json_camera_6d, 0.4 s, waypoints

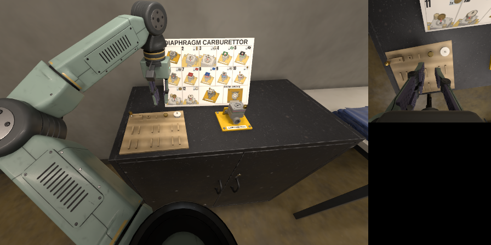R -88 -93 517, 0 71 71, 100 5 -6, 24. Camera 423, 0 -71 -71
{"arm": {"position": [-0.088, -0.093, 0.517], "rotation": [0.076, -0.704, 0.706, 0.997, 0.051, -0.056], "gripper": 0.024}}

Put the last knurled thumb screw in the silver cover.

{"arm": {"position": [-0.222, -0.082, 0.536], "rotation": [-0.261, -0.683, 0.682, 0.965, -0.183, 0.185], "gripper": 0.024}}
